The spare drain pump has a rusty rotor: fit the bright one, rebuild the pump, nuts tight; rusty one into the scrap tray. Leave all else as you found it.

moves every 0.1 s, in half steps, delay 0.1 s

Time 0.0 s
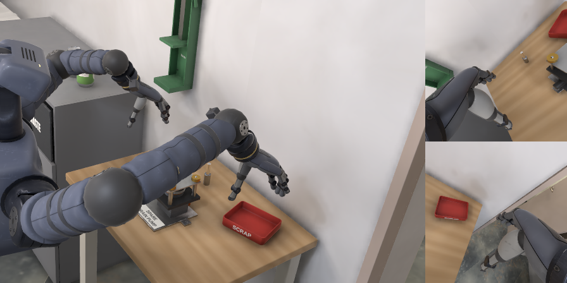C530 R545676502500600500588500547096t515488623i521606624m504606625r487607622l472604602e475633426 L473696607500600500412500453096t515512623i521394624m504394625r487393622l472396602e396675648

hold
R500496500 L500496500
R500488500e500490500 L500488500e500490500
R500478500e500478500 L500478500e500478500
R498470499e500466500 L500470500e499468502
R498462499e500460500 L498462499e500460500
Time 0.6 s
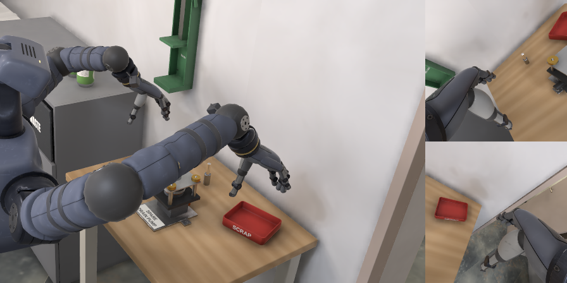C530 R545673502500600500588500547096t515488623i521606624m504606625r487607622l472604602e475631426 L473692607500600500412500453096t515512623i521394624m504394625r487393622l472396602e396673648

R500452500e500458500 L498452499e500456500
R500446500e499456502 L500446500e501454498
R500452500e499458502 L500452500e501458498
R500460500e500460500 L500460500e500462500
R500462500e500460500 L500462500e500460500
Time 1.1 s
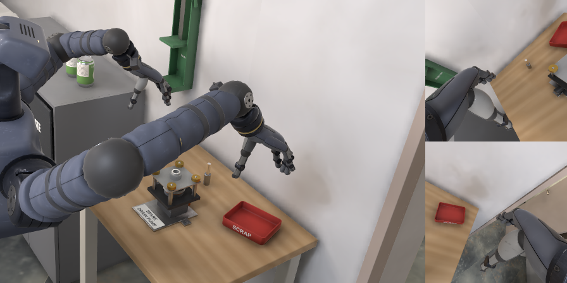C530 R545659502500600500588500547096t515488623i521606624m504606625r487607622l472604602e475617426 L473678607500600500412500453096t515512623i521394624m504394625r487393622l472396602e396659648

R500462500e500460500 L500462500e499460502
R500460500e500460500 L500460500e500460500
R500460500e500460500 L500462500e500462500
R499460502e500460500 L500460500e500460500
R499462502e500460500 L500462500e500460500
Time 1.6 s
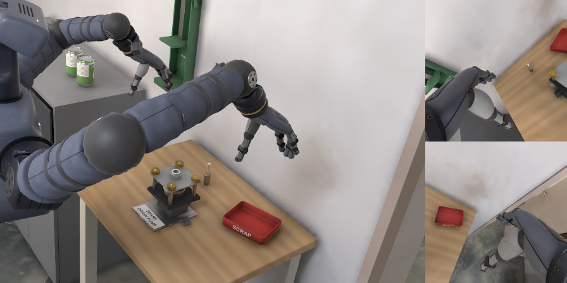C530 R545648502500600500588500547096t515488623i521606624m504606625r487607622l472604602e475606426 L473667607500600500412500453096t515512623i521394624m504394625r487393622l472396602e396648648

R500460500e500460500 L500460500e500460500
R501462498e501460498 L498462499e499462502
R498458499e500458500 L498458499e500458500
R498458499e500458500 L499458502e500458500
R500456500e500458500 L499456502e500458500
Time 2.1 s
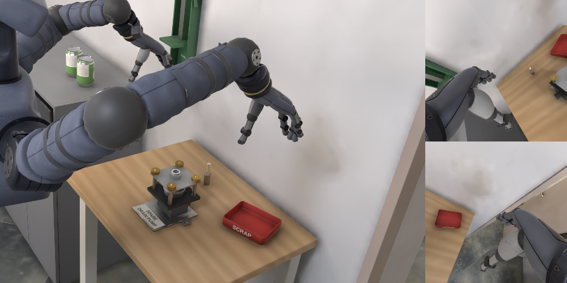C530 R545637502500600500588500547096t515488623i521606624m504606625r487607622l472604602e475597426 L473657607500600500412500453096t515512623i521394624m504394625r487393622l472396602e396639648

R500458500e500458500 L500458500e500458500
R500460500e500458500 L500458500e500458500
R500460500e500458500 L500460500e500458500
R500460500e500460500 L500460500e500458500
R500466500e501462498 L500466500e499462502
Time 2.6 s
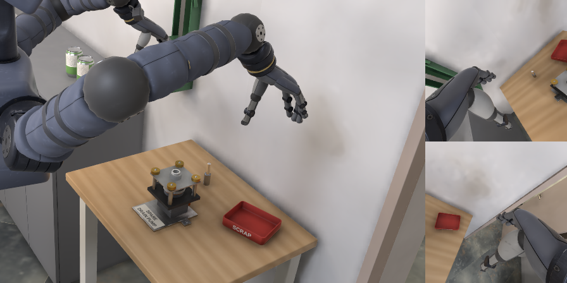C530 R545626502500600500588500547096t515488623i521606624m504606625r487607622l472604602e475585426 L473646607500600500412500453096t515512623i521394624m504394625r487393622l472396602e396627648

R500476500e501468498 L500476500e497470501
R500486500e501482498 L500488500e499484502
hold
hold
R500500500
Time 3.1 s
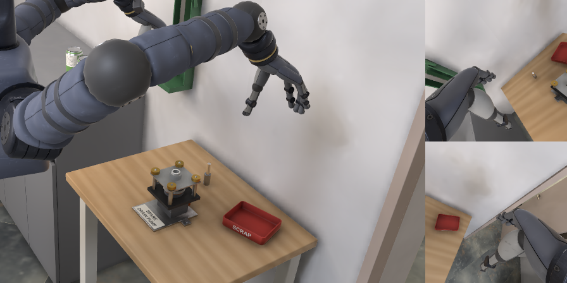C530 R545622502500600500588500547096t515488623i521606624m504606625r487607622l472604602e476579426 L473642607500600500412500453096t515512623i521394624m504394625r487393622l472396602e396621648

hold
hold
B499500504
B496500517
R499498502 L497498501 B491500536
L493498503 B487499551
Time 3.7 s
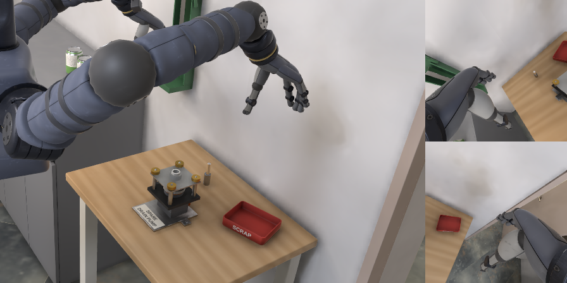C530 R545622508499600500586500551096t515488623i521606624m504606625r487607622l472604602e478579429 L467641610499600500414500448096t515512623i521394624m504394625r487393622l472396602e387621648

R491494506 B485499557
B486499553
B489500541
B494500523
R509504494
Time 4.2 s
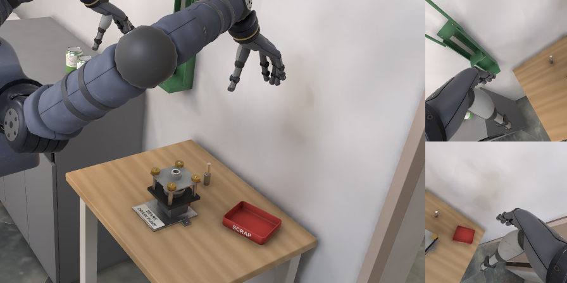C530 R535621532500600500576500565096t515488623i521606624m504606625r487607622l472604602e485579442 L442641619500600500424500435096t515512623i521394624m504394625r487393622l472396602e361621643

R509504494 L509500497
hold
L499500502
hold
hold
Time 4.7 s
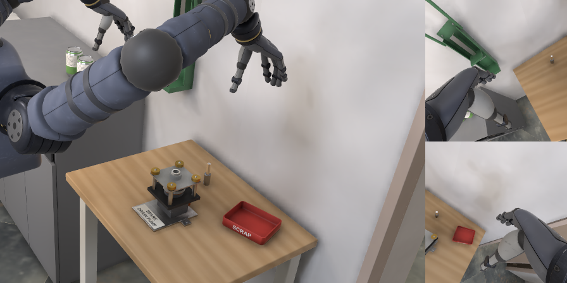C530 R537622531500600500576500565096t515488623i521606624m504606625r487607622l472604602e485579442 L443641619500600500424500435096t515512623i521394624m504394625r487393622l472396602e359621642

hold
hold
hold
hold
hold
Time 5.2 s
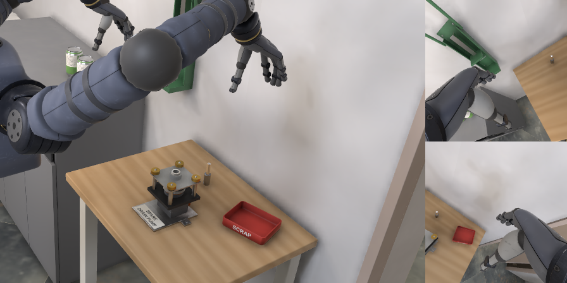C530 R537622531500600500576500565096t515488623i521606624m504606625r487607622l472604602e485579442 L443641619500600500424500435096t515512623i521394624m504394625r487393622l472396602e359621642

Ri501500500r500492501l500499501
Ri502500500m501500500r500462496l502480507
Rm502500500r502437471l505448498
Ri502500500m502500500r502446450l507438471
Rr502474451l505459452
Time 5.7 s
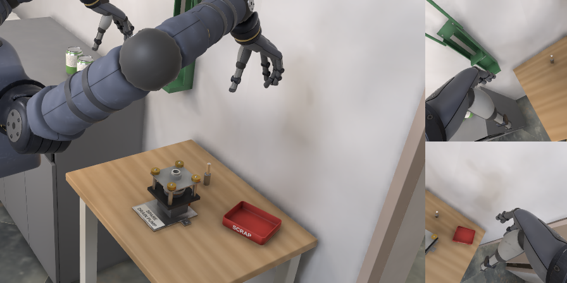C530 R536622531500600500576500565096t515488623i523605624m506606625r489544595l477552600e485579442 L443641619500600500424500435096t515512623i521394624m504394625r487393622l472396602e359621642

Rr501495473l502486464
Rl500501485
Rr501500498l501500497
R501500498r500500498l501500498
R502500494500502500500
R506498485502506501500r500500499l500500498
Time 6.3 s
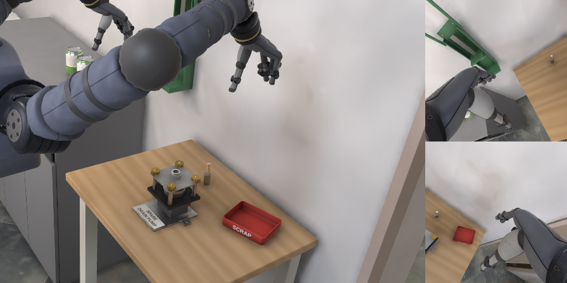C530 R536622531500600500576500565096t515488623i524605624m506606625r490540567l479539563e485579442 L443641619500600500424500435096t515512623i521394624m504394625r487393622l472396602e359621642

R511498474504510501500l500500498
R517498461506514502500
R521500452508518503500
R524502444509522504500e486516461
R524506437509524504500e483520457
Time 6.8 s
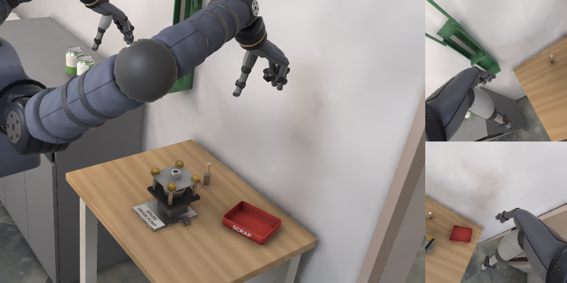C530 R540621523498600505583499556096t515488623i524605624m506606625r490540566l479539560e484582436 L443641619500600500424500435096t515512623i521394624m504394625r487393622l472396602e359621642

R523510431511526505500e484528453
R524520427513528506500e486538449
R522532425513528509500e489548449
R520546429514526512500e492556451
R517558436514524512500
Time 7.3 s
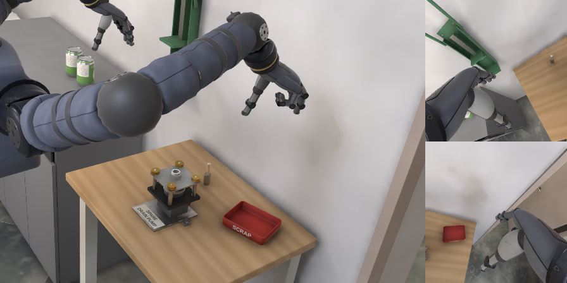C530 R547626505495598517594499534096t515488623i524605624m506606625r490540566l479539560e480592422 L443641619500600500424500435096t515512623i521394624m504394625r487393622l472396602e359621642

R514572449513522514500
R507586466510518517500e507576468
R499594484509512516500e513582477
R492600504507506515500e518582488
R485600526504502515500e526580501
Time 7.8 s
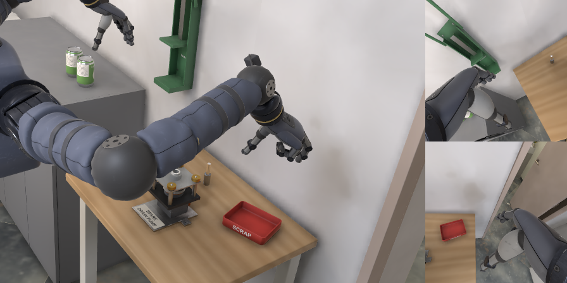C530 R549647494486594531598509516096t515488623i524605624m506606625r490540566l479539560e481612412 L443641618500600500424500435096t515512623i521394624m504394625r487393622l472396602e359621642

R475598546503496514500e536580515
R469590566502492511500e541578526
R460580582502488508500e544574535
R454570592498484506500e546566546
R449556598496480502500e547548555
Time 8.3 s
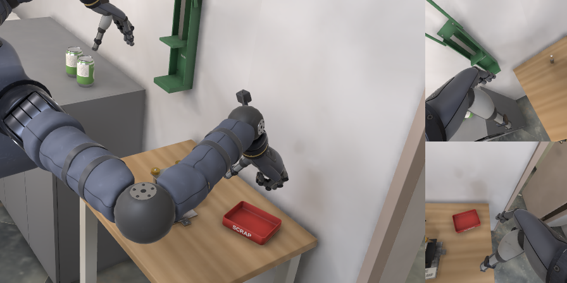C530 R540674510472591532595521523096t515488623i524605624m506606625r490540566l479539560e493637420 L443641619500600500424500435096t515512623i521394624m504394625r487393622l472396602e359621642

R444544602497478498500e547534562
R440536602495476494500e547522566
R437528595494474491500e543514568
R437522588494474488500e539508571
R438518579493474485500e536496568
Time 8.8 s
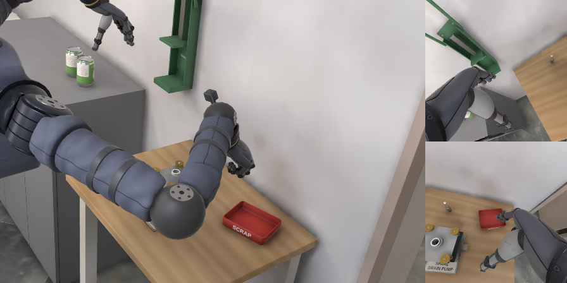C530 R526684535470593522589519541096t515488623i524605624m506606625r490540566l479539560e503643434 L443641619500600500424500435096t515512623i521394624m504394625r487393622l472396602e359621642

R442512570493474483500e532486570
R447508559493476483500e526482564
R452506549493478483500e522478556
R458506539493480483500e517476556
R464504531493482483500e514474546
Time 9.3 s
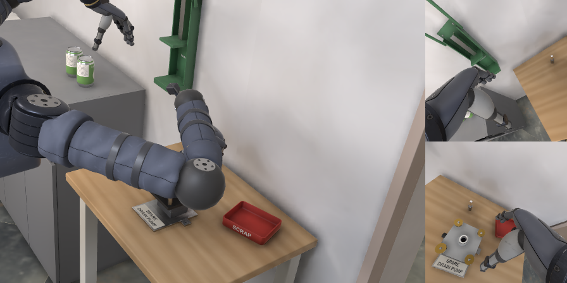C530 R510688553483598508579508561096t515488623i524605624m506606625r490540566l479539560e512638455 L443641619500600500424500435096t515512623i521394624m504394625r487393622l472396602e359621642

R470502526493484483500e511476544
R476500520494486484500e508476537
R480502515496488488500e507480529
R485502511497490491500e504482519
R491500506497494493500e503486514
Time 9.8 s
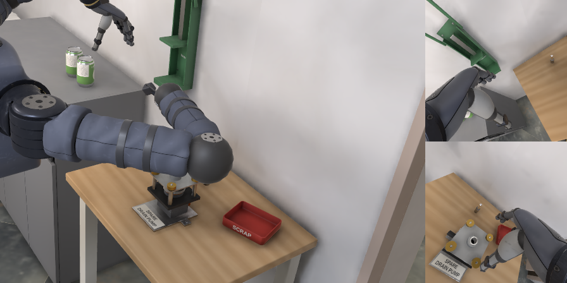C530 R503689559496600501571502570096t515488623i524605624m506606625r490540566l479539560e514633463 L443641619500600500424500435096t515512623i521394624m504394625r487393622l472396602e359621642

R495500504498496496500e502490508
hold
hold
R500498500
hold
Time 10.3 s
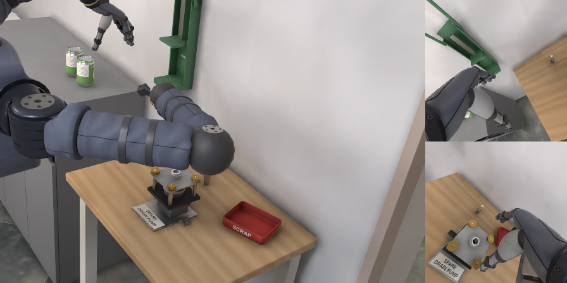C530 R502689560500600500568500573096t515488623i524605624m506606625r490540566l479539560e514630466 L443641619500600500424500435096t515512623i521394624m504394625r487393622l472396602e359621642

R500500500500502500500t500502501i500497501m500498500
R497506493500524500500t500510501i500487501m500490500
R491514484500556500500t500511501i500486501m500488500
R488518479500576500500t500514501i500489500m500488500
R488518479500582500500t500512500i500490500m500488500e501516569
R489518478498582499500t500512500i500489500m500488500e499516568
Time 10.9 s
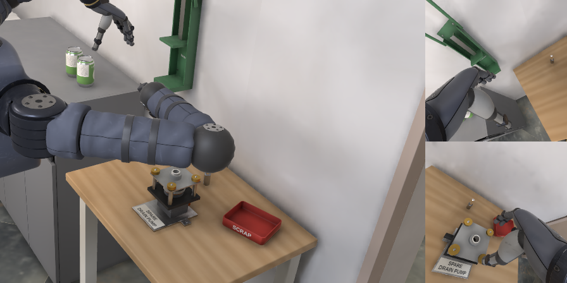C530 R501692556499600500593500537075t515502625i524590626m506593625r490540566l479539560e515634477 L443641619500600500424500435096t515512623i521394624m504394625r487393622l472396602e359621642

R489518478498580499500t500512500i500489500m500488500e496502570
R489518478499580502500t500511500i500489500m500488500e492476568 Le500500500
R490518476499582502500t500510500i500489500m500488500e489456565 Le500500500
R489516478498580499500t500509500i500494500m500495500e486450563
R490516479498576499500t500502500i500496500m500495500e483450556
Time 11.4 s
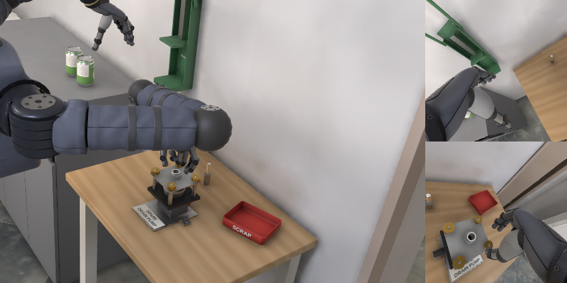C530 R498697550500600501593501463040t515519625i524572626m506574625r490540566l479539560e512627494 L443641619500600500424500435096t515512623i521394624m504394625r487393622l472396602e359621642

R493510485497554501500t500503500m500497500e487462537
R497504493499522502500t500504499i500496499m500497499l500500499
Rt500501500i500499500m500499500
R501500498500500500500t500501500
Ri500501500
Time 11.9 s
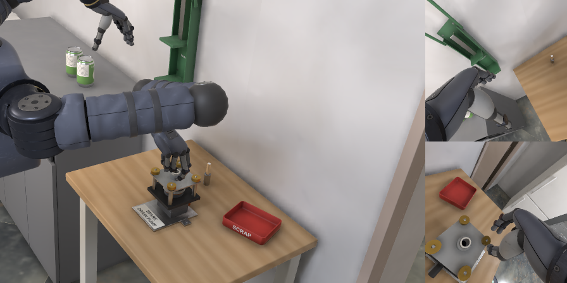C530 R497699548500600500577500436032t515523624i524569625m506570625r490540566l479539560e511623498 L443641619500600500424500435096t515512623i521394624m504394625r487393622l472396602e359621642

Rt500501500i500499500m500498500
R497510501t500503499i500498499
R498526499t500501500i500499500m500499500
R498536499t500501500
R498538499
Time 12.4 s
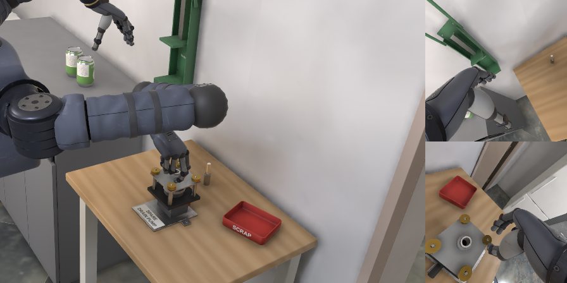C530 R496702548500600500577500436029t515525624i524568625m506569625r490540566l479539559e511626499 L443641619500600500424500435096t515512623i521394624m504394625r487393622l472396602e359621642

R500532500
R500524500
R500514500
hold
hold
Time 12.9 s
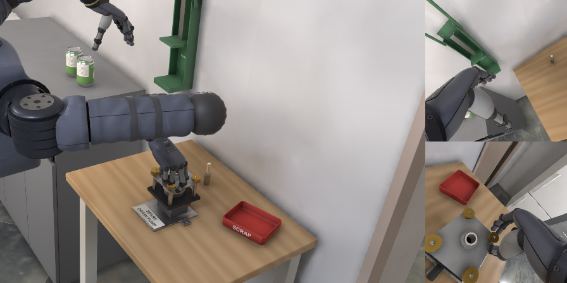C530 R496709548500600500577500436029t515525624i524568625m506569625r490540566l479539559e510629501 L443641619500600500424500435096t515512623i521394624m504394625r487393622l472396602e359621642

R499500497500498500500t500501500i500498500m500498500
R499500497500494500500t500504500i500495500m500495500
R500498500500490500500t500504500i500495500
R500498500500480500500t500504500i500495500m500495500e501488496
R500500500500448500500t500504500i500499500
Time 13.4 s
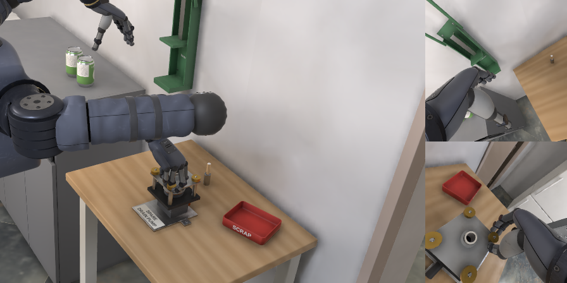C530 R496709547500600500581500441022t515528624i524565626m506564625r490540566l479539559e511629500 L443641619500600500424500435096t515512623i521394624m504394625r487393622l472396602e359621642

R500500500502414501500t500504499i499497499m500498499e507470461
R500500500502396501500t501515496i498492498m500493497r500501498l500501498
R498500499500394500500t501524491i498487496m500488494r500500497l501500497
R498500499500394500500t501529488i498486495m500486493r500500497l501501497e514512391
R499500497502394501500t500527489r500500497l501501497e508526372
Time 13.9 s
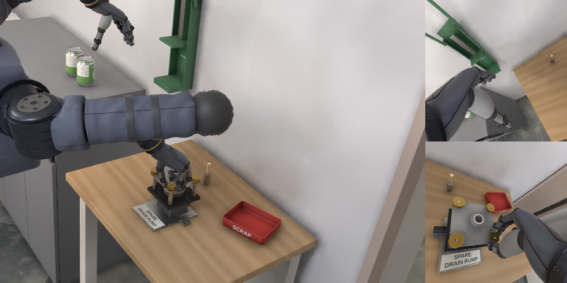C530 R496709548500600499595501531016t517531624i523561625m506563625r490540563l479539557e514624481 L443641619500600500424500435096t515512623i521394624m504394625r487393622l472396602e359621642

R499498497503394499500t500527489i498486495m499485494r500500497e498524370
R501498498501394498500i498487495m499486494r500500497l500500498
R501500498500396500500t500524491i498488496m499487495r500500497l500500498e486474422
R501500498502402501500t499520493i498490497m500488496l500500498
R503498499502426501500t498518494m500489496r500501497l500501498
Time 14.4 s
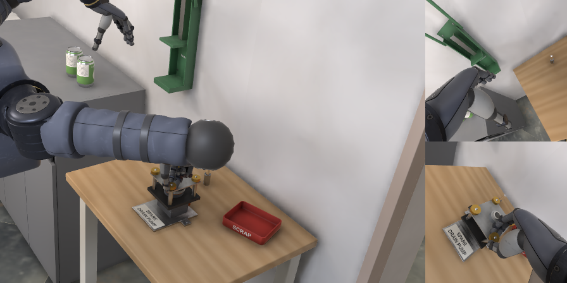C530 R496709547501600499535501594016t517532624i524561625m506563625r491540559l479540554e513623459 L443641618500600500424500435096t515512623i521394624m504394625r487393622l472396602e359621642

R502498501502454501500t498517494i499491497m500490496l500501498
R502500501502468501500t498513496i499493498m500492497
R503500499500470500500t498510497i500496499m500494498r499501499l500501499e496464524
R503500499500470500500e497480518
R503500499500470500500r499501499e500496507
